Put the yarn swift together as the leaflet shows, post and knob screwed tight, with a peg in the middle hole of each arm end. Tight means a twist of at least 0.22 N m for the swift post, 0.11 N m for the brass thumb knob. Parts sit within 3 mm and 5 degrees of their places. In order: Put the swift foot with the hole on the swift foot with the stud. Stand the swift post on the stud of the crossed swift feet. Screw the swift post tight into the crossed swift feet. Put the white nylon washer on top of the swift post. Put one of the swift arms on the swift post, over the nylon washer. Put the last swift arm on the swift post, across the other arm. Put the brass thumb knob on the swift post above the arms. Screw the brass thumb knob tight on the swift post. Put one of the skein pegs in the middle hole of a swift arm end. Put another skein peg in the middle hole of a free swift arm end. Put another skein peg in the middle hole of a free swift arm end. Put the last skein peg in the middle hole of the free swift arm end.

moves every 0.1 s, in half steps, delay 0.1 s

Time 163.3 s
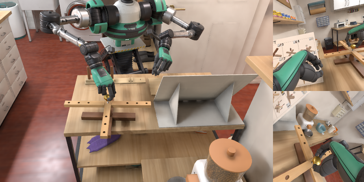C537 R473656447500600497562497422024t515527624i524566625m507567625r490543556l478542551e395603524 L524652488458582461473530591006t515464625i524443626m506444626r490460566l478461560e596639589

L406544482485498513500
L406542482485498513500e441558471
L406542485485500510500e436554474
L406542485485500510500e430556480
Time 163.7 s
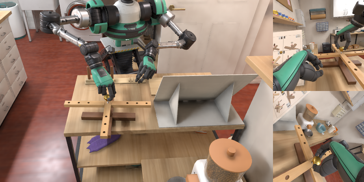C537 R473656447500600497562497422024t515527624i524566625m507567625r490543556l478542551e395603524 L506661484452574453469536588005t515463625i524443626m506444626r490460566l478461560e587648584

L409542485485500510500e426556484
L416540486487500510500e426550490
L438538490490500507500e442538497
L462532494493500504500
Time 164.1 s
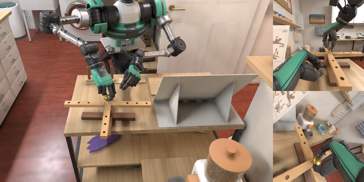C537 R473656447500600497562497422024t515527624i524566625m507567625r490543556l478542551e395603524 L487669481447566447467542585005t515463625i524443626m506444626r490460566l478461560e571660581

L486520497
L497506500
hold
hold
hold
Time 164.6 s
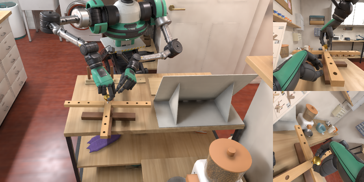C537 R473656447500600497562497422024t515527624i524566625m507567625r490543556l478542551e395603524 L483673480446564445466543584005t515463625i524443626m506444626r490460566l478461560e566663581

hold
hold
L503500500
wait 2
L500498500
hold
R500500500 L494506494
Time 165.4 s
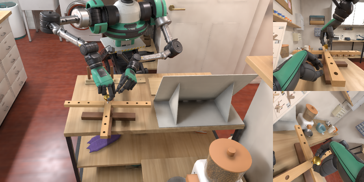C537 R473656447500600497562497422024t515527624i524566625m507567625r490543556l478542551e395603524 L484673480446564445466543584005t515463625i524443626m506444626r490460566l478461560e566663581

R501502501 L484518485
R501506501 L476526476
R500510500 L473528474
R500510500 L476528476
